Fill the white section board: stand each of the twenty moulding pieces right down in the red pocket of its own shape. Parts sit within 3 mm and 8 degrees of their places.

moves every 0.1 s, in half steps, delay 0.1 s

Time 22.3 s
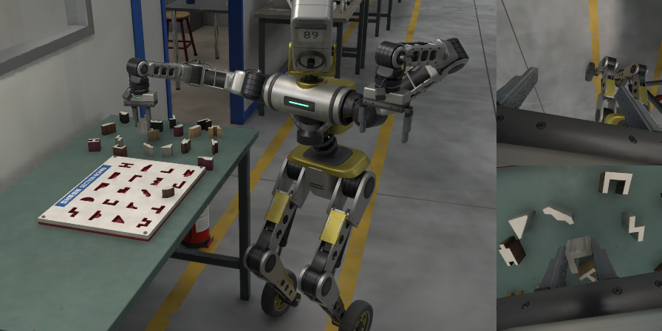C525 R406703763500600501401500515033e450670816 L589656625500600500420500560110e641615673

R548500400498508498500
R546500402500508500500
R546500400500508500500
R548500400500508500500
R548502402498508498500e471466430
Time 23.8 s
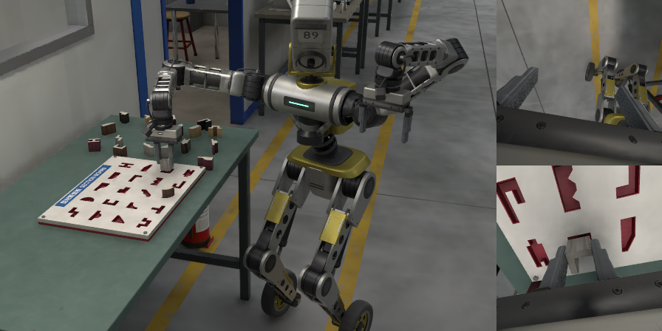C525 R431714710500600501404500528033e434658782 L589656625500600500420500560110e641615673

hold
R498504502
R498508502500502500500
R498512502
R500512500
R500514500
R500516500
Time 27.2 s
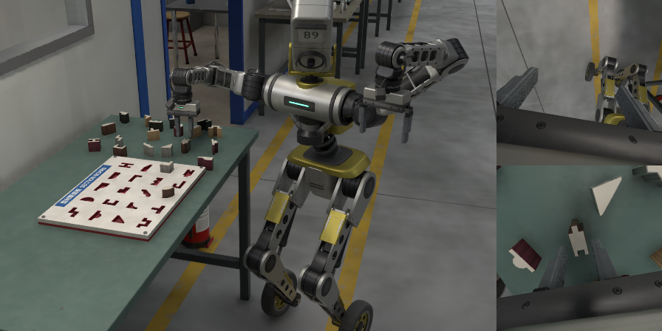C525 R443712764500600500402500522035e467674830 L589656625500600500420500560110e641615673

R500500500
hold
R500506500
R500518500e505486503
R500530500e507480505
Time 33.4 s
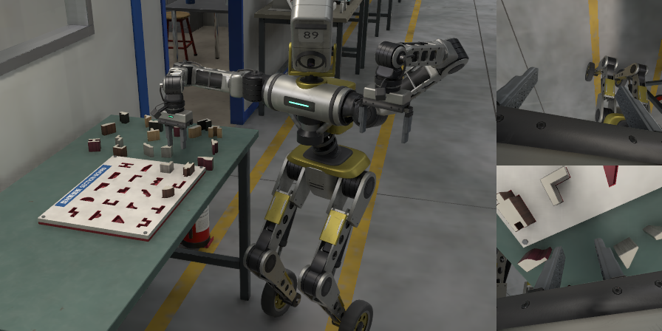C525 R437708734500600499413500549043e442665805 L589656625500600500420500560110e641615673

R451500601500532500500e557508570
R451500601500532500500e556510562
R451500601502532500500e552508553
R451500601502532500500e549506543 Le500496500
R451502601500532500500e548506537
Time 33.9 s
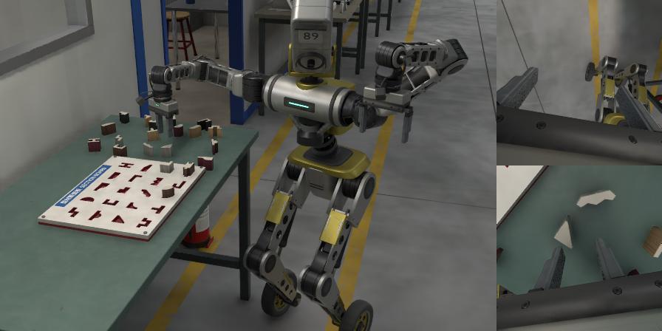C525 R423708764500600500433500574043e460667826 L589656625500600500420500560110e641615673

R451502601500532502500e538504527
R454506594502532502500
R458510583502530500500
R467514566500524500500
R478516542500518502500
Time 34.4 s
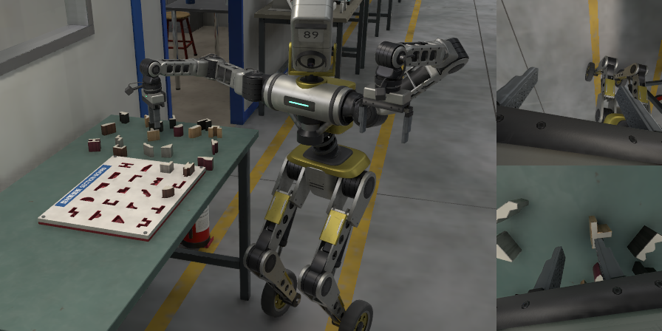C525 R412709787501600500455500589043e467668831 L589656625500600500420500560110e641615673

R489514522502510502500
hold
R500502500500500500500
hold
hold
R500512500
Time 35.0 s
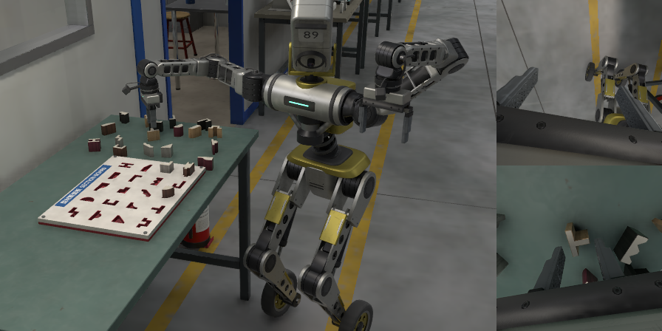C525 R409712793500600500463500593043e469668832 L589656625500600500420500560110e641615673

R500526500
R500532500
R500532500
R500528500
R500522500
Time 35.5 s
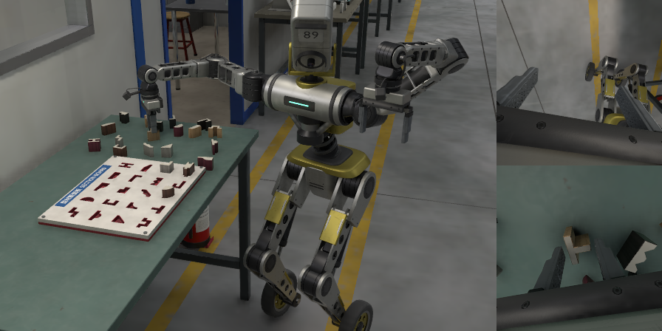C525 R409718793500600500463500593043e469667832 L589656625500600500420500560110e641615673

Re500506500
hold
R500500500
R500500500500500500460
R500500500500500500460
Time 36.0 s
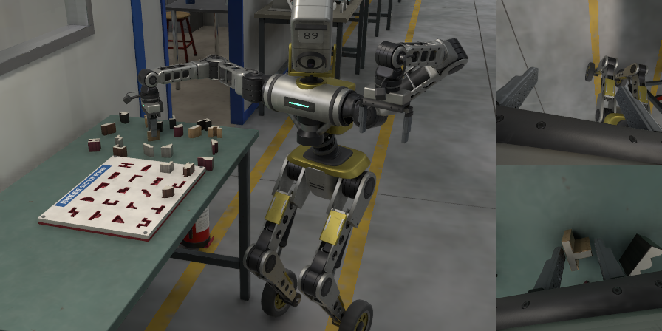C525 R409721793500600500463500593043e469668832 L589656625500600500420500560110e641615673

R500500500500500500469
hold
R500498500
R500490500
R500480500
R500462500
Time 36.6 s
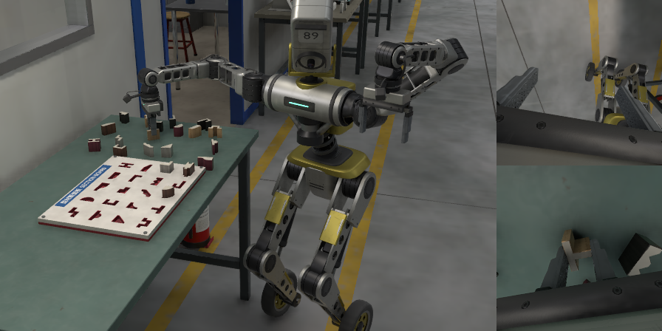C525 R409720793500600500463500593031e469668832 L589656625500600500420500560110e641615673

R500448500
R500446500
R500454500
R500472500
hold
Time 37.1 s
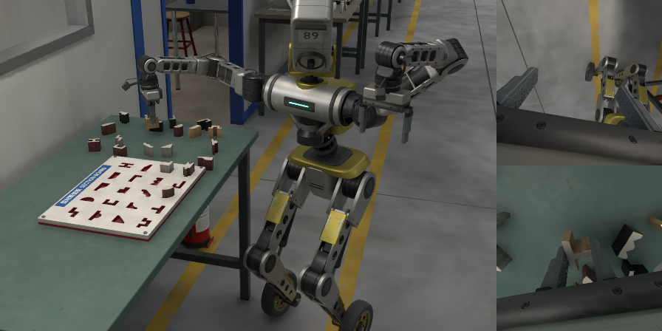C525 R409707793500600500463500593031e468667831 L589656625500600500420500560110e641615673

hold
R500500500
R501498496
R503488479500498500500
R508478456500494500500e482488487
R511480426500488500500e471482480
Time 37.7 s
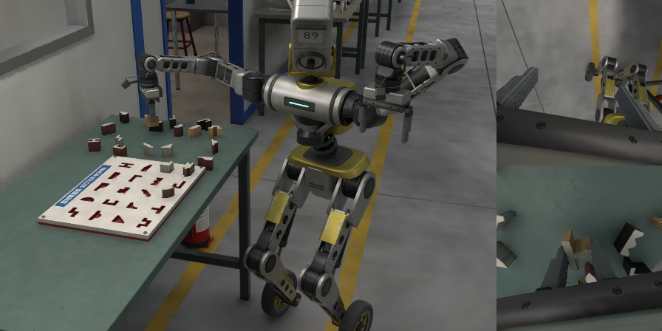C525 R409705790500600500462500592031e467667831 L589656625500600500420500560110e641615673

R516488405500484500500
R516494394500482500500
R516498394498480500500
R516500394498480500500
R516500394500480500500
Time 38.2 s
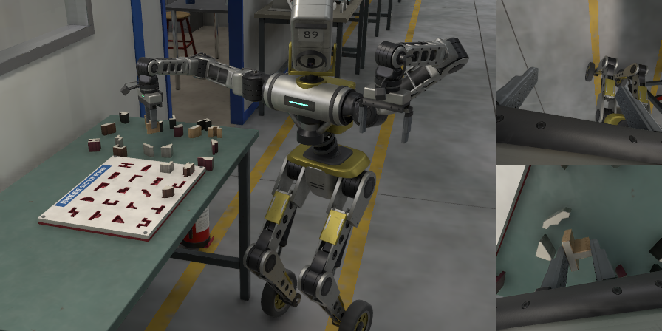C525 R413703764500600500447500585031e456664822 L589656625500600500420500560110e641615673

R516500392500480500500
R516500394500480500500
R518500394498480498500
R518500394498480498500
R516500394500480500500
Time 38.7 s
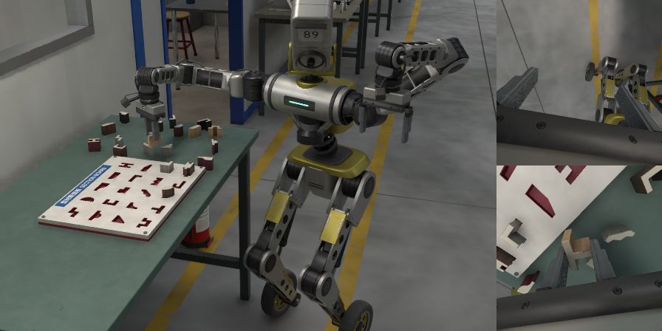C525 R418703736501600500433500574031e441665804 L589656625500600500420500560110e641615673

R516498394500480502500e466498408 Le500502500
R516498394498480500500e471496405
R516498394498480500500e479496404
R516502394500480500500e485498401
R516500394500480502500e493498402
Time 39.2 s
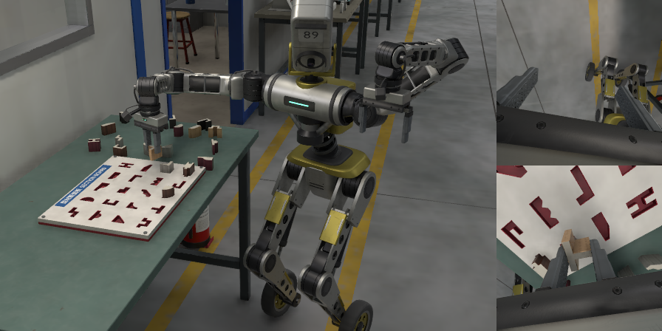C525 R422703707500600500420500560031e433665779 L589656625500600500420500560110e641615673

R517500396498480500500e499498401
R516500394498480500500e509492400
R518500394500480500500
R516498394500480502500
R516498394498480500500
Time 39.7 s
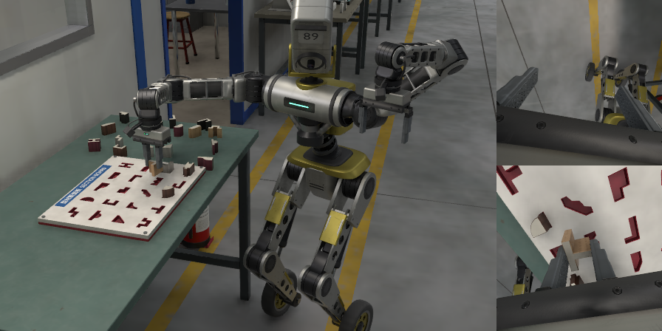C525 R427703679501600501410500544031e433664751 L589656625500600500420500560110e641616673

R516502394498480500500
R516508394498482500500
R515514401498486502500
R511528426498492502500
R507542450498496502500
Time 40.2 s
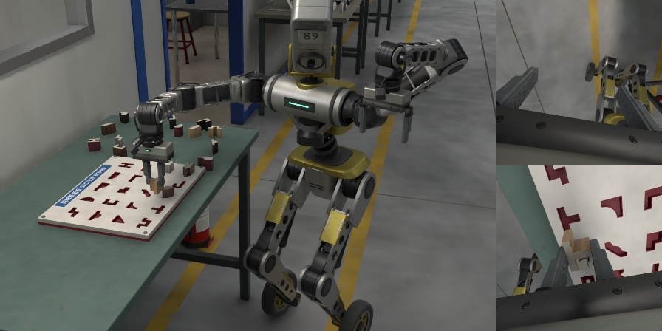C525 R432705652500600500404500530031e446662723 L589656625500600500420500560110e641615673

R500550476500498500500
R499546492
R498536500
R500526502
R500522500
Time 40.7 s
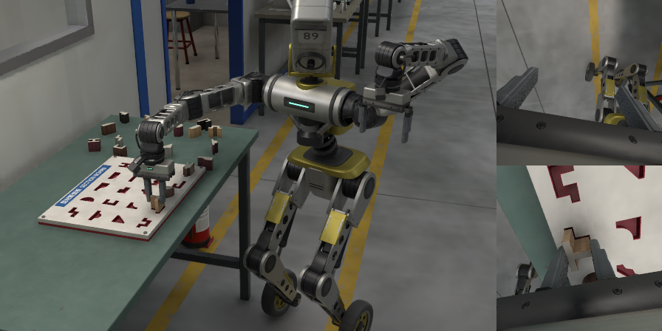C525 R432716647500600500404500528031e452667716 L589656625500600500420500560110e641616673

R500520500
hold
hold
hold
R498502500500500500510
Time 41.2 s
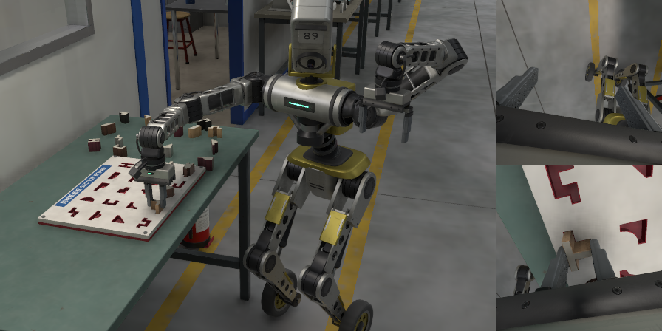C525 R432719647500600500404500528031e452669716 L589656625500600500420500560110e641616673

R498502500500500500509
R500500500
hold
R500484500
R500460500e502474500
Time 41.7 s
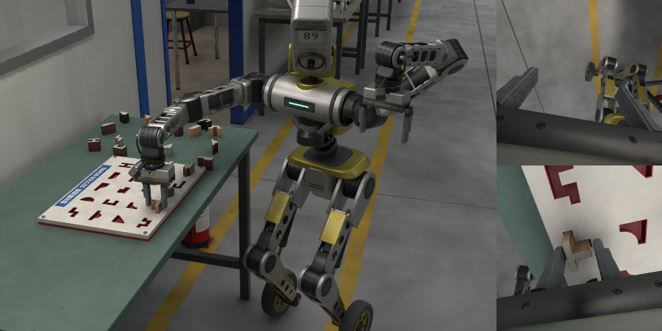C525 R432718647500600500404500528040e452668716 L589656625500600500420500560110e641616673

R497448521e479470523
R492456556
R487472589
R486484605
R485492614500498500523
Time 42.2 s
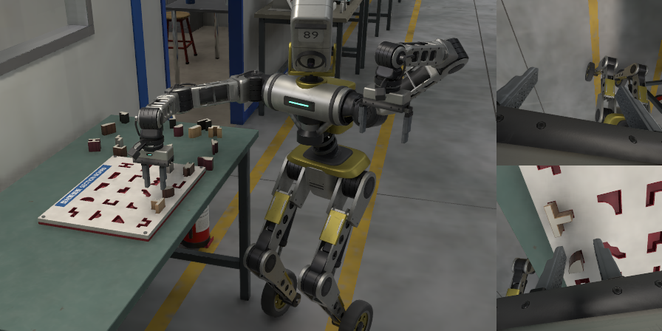C525 R430709660500600500404500528040e443665728 L589656625500600500420500560110e641615673

R485498616
R485500616502498498500
R485502614502498498500e477500613
R485502614
R485500614
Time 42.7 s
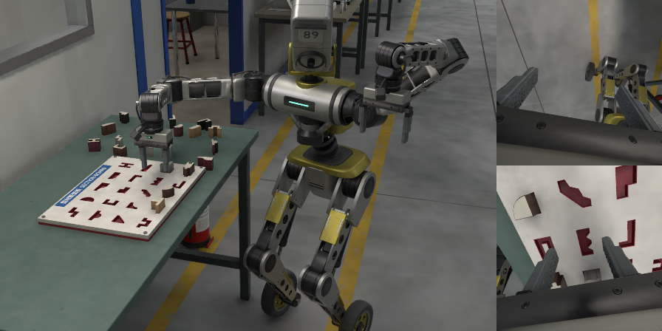C525 R426708691499600500404500527063e432667758 L589656625500600500420500560110e641615673

R485500614502498498500
R485502614
R485500614500498500500
R483500614500498500500
R483500614
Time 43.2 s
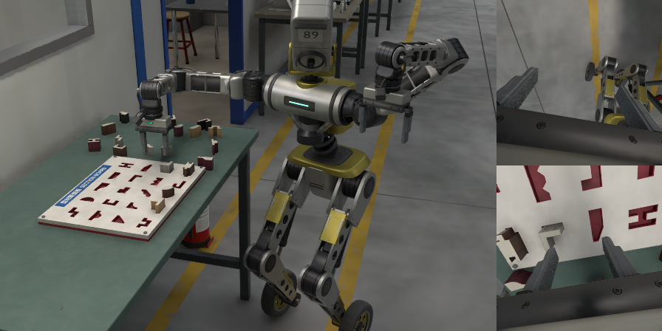C525 R422708721500600500403500525063e435667788 L589656625500600500420500560110e641615673

R485500612502498500500
R485500612
R485500614500498500500
R485500614500498500500
R485500612e561498568
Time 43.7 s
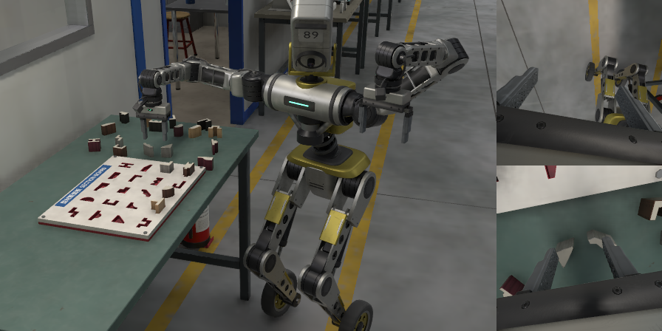C525 R418708752500600499403500524063e448665813 L589656625500600500420500560110e641615673

R485500612502498500500
R483500614
R483500614500498500500
R485500612
R485500612502498500500e549504531
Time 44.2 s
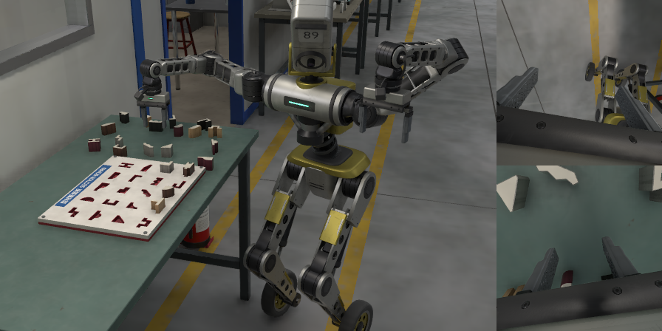C525 R413708782500600499402500522063e465664829 L589656625500600500420500560110e641615673

R485502614502498500500
R486506607
R486508595500498500500
R489512574
R493518550
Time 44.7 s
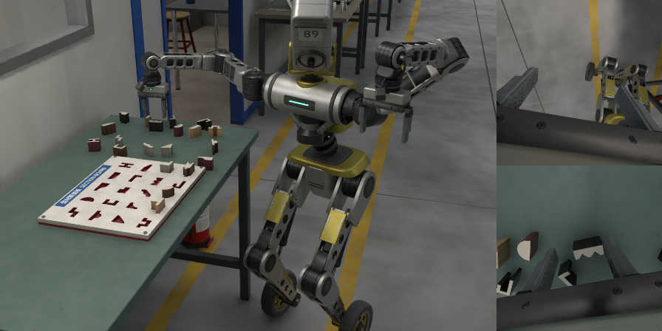C525 R410709809500600499402500521063e476664835 L589656625500600500420500560110e641615673

R496516527
hold
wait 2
R500500500
R500502500
R500512500
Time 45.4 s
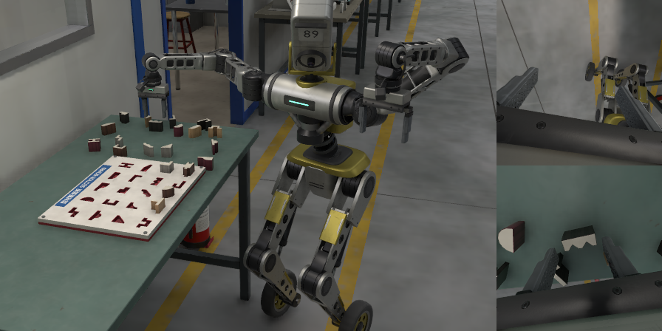C525 R409712814500600500402500520063e477664836 L589656625500600500420500560110e641615673

R500524500
R500532500502498500500
R500532500
R500528500500500500500
R500522500
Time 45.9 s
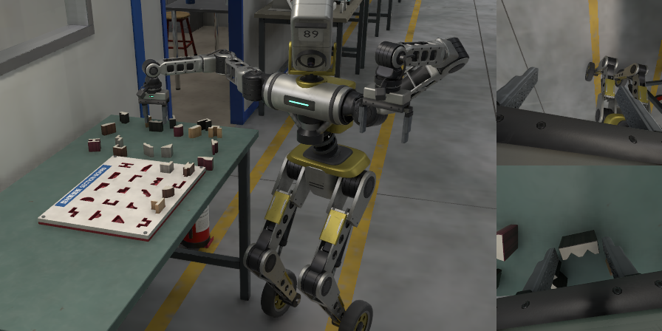C525 R409719814500600501402500520063e478664836 L589656625500600500420500560110e641614673

R500512500
hold
hold
R500500500500500500460
R498500500500500500460
R500500500500500500460
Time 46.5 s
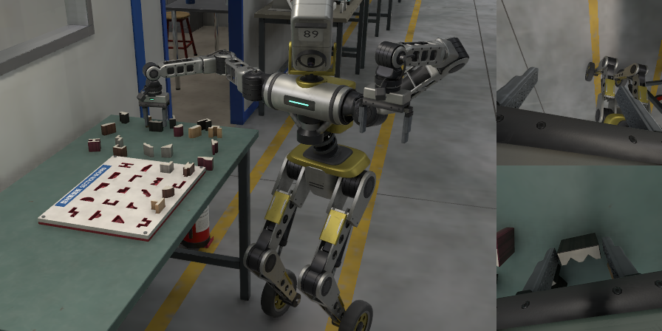C525 R409721814500600500402500520058e478665836 L589656625500600500420500560110e641614673

R500500500500500500490
R500496500500500500490
R500486500500500500490
R500472500e500506500
R500456500e498502498
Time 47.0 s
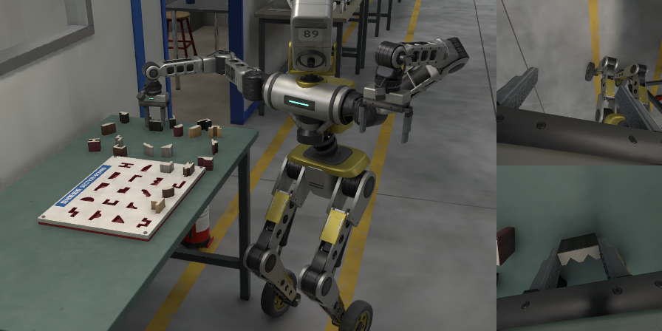C525 R409720814500600500402500520051e477664836 L589656625500600500420500560110e641614673

R500446500
R500446500
R500460500
R500480500
hold
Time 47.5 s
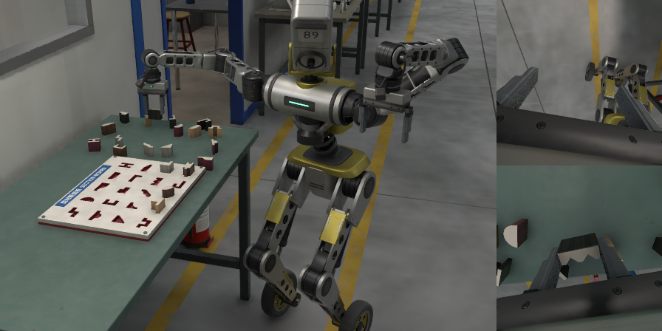C525 R409708814500600500402500520051e477663836 L589656625500600500420500560110e641615673

hold
hold
R503490479500494500500
R507478454500488500500
R511478426500478500500e482480491
